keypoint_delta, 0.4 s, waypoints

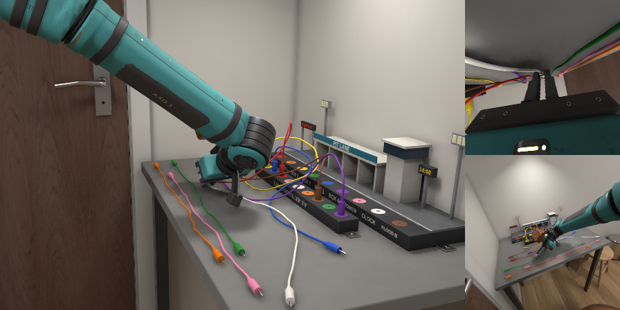R -52 326 1013, -41 57 71, -87 0 -50, 10. Camera 342, 0 25 97, 100 -1 0

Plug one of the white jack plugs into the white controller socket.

R497359526513568428533568434
